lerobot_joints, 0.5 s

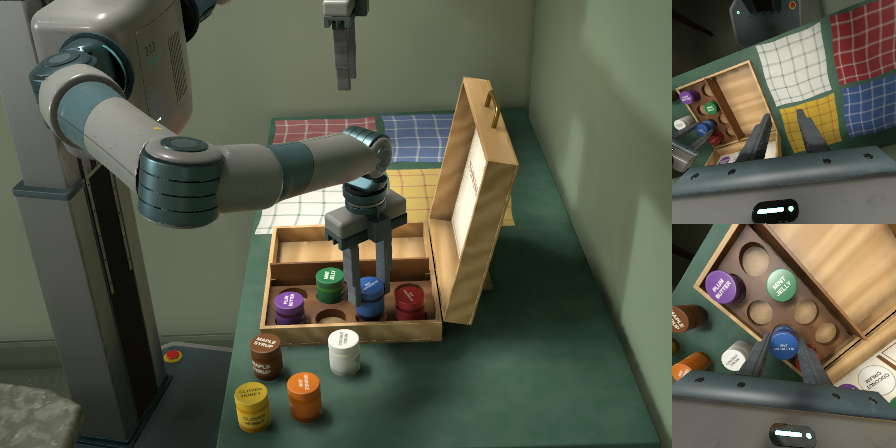R joints 96 47 -109 113 -92 75 -73, 555 -255 876, 0 0 -100, 67 74 0, 48. L joints 122 30 -100 122 117 -81 90, 449 89 1108, 0 -1 -100, -5 100 -1, 47. Torso joints 688. Base. Camera 829 -1424 1751, -23 82 -52, 97 23 -5
{"right_j1.pos": 96.2, "right_j2.pos": 47.3, "right_j3.pos": -109.4, "right_j4.pos": 112.5, "right_j5.pos": -91.9, "right_j6.pos": 74.7, "right_j7.pos": -73.3, "right_grip.pos": 37, "left_j1.pos": 122.3, "left_j2.pos": 29.9, "left_j3.pos": -100.2, "left_j4.pos": 122.4, "left_j5.pos": 116.9, "left_j6.pos": -80.8, "left_j7.pos": 90.4, "left_grip.pos": 37, "t1.pos": 688.3, "forward.pos": 0.0, "left.pos": 0.0, "turn_left.pos": 0.0}

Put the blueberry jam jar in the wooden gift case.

{"right_j1.pos": 94.5, "right_j2.pos": 47.1, "right_j3.pos": -109.8, "right_j4.pos": 112.0, "right_j5.pos": -93.5, "right_j6.pos": 73.4, "right_j7.pos": -73.1, "right_grip.pos": 32, "left_j1.pos": 122.3, "left_j2.pos": 29.9, "left_j3.pos": -100.2, "left_j4.pos": 122.4, "left_j5.pos": 116.9, "left_j6.pos": -80.8, "left_j7.pos": 90.4, "left_grip.pos": 37, "t1.pos": 688.4, "forward.pos": 0.0, "left.pos": 0.0, "turn_left.pos": 0.0}
